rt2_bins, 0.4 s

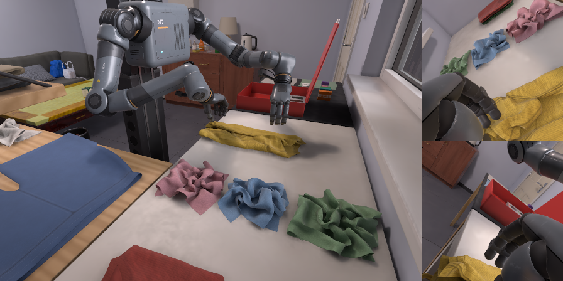R 384 -65 839, 0 28 -96, 1 96 28, 30, tips 16 24 123, 26 71 124, 6 70 124, -15 70 121. L 619 -11 854, -1 -1 -100, -34 94 -1, 28, tips 17 -24 124, 26 -69 125, 6 -69 125, -15 -69 121. Base. Camera 840 -844 1199, -46 75 -47, 85 52 0

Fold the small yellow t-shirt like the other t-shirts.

0 129 128 136 124 128 122 173 128 128 128 128 128 128 128 129 128 128 129 128 129 131 135 128 128 136 173 128 128 128 128 128 128 128 128 128 128 128 128 128 128 128
